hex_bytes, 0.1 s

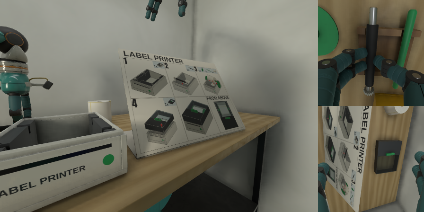R 17 -242 420, -20 95 25, -62 -32 72, 126, tips 0 -75 146, 12 74 147, -12 74 147. L -417 97 366, 0 100 0, 64 0 -77, 7, tips 0 12 144, 12 -13 146, -12 -13 146. Base. Head 6 7. Camera 144, 0 12 99, 100 0 0

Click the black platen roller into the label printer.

80080080080080080000080080080080080080080080080081D86F7277ED803800FFF800800800800800800800800800800800800800800
